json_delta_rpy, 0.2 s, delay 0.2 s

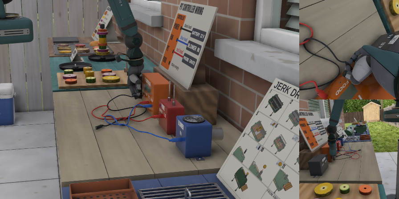R 539 -175 33, -6 -61 -79, 27 75 -60, 0, tips 19 36 106, 19 56 108, 7 45 63. Base. Camera -503 -1612 514, 58 77 -26, 80 -60 1

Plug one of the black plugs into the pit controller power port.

{"arm": {"position": {"x": -2.2, "y": 0.9, "z": -1.0}, "thumb": {"thumb_x": -1.1, "thumb_y": -16.0, "thumb_z": 8.1}, "index": {"index_x": -3.2, "index_y": 16.0, "index_z": 9.1}}}
